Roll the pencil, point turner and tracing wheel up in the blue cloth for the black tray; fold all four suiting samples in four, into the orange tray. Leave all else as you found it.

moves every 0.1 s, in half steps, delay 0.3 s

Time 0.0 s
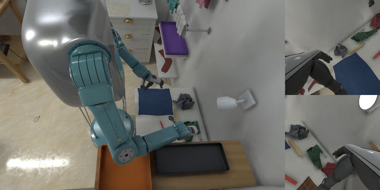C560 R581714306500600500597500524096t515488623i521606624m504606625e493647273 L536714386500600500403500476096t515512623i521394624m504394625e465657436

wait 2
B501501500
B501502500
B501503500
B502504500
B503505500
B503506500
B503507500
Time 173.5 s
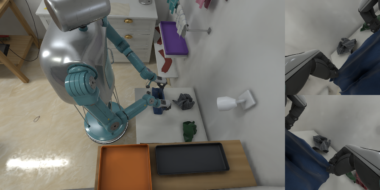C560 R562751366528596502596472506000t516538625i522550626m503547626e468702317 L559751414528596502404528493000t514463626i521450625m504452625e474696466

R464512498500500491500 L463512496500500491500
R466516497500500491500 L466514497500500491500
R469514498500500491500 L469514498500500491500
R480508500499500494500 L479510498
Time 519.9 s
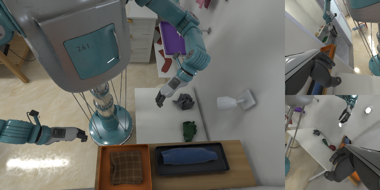C560 R447668288509600501598491518034t515522624i521571625m504571625e355591283 L538645334500600500568500573040t515481624i521426625m504426625e560607419

B479507580
B480506578
B480506576
B481506572
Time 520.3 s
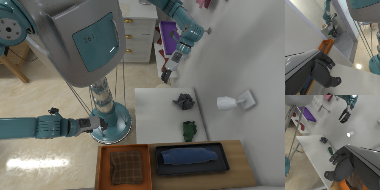C560 R466668301508600503591491542034t515522624i521571625m504571625e378591273 L543645367500600500548500588040t515481624i521426625m504426625e542607455

B482506567
B484506562
B486505556
L502500499500500500500 B487505549
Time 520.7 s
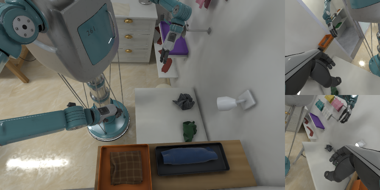C560 R479668315507600505579491560034t515522624i521571625m504571625e399591268 L540645397500600500527500596040t515481624i521426625m504426625e520607483

B489504541
B491503534
B494502526
B496502517
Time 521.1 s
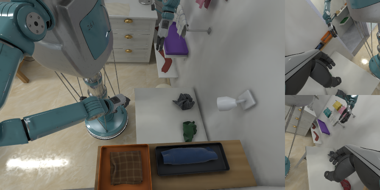C560 R486668327507600506569491572034t515522624i521571625m504571625e415591268 L534645417500600500512500599040t515481624i521426625m504426625e501607499

B498501508
hold
hold
hold
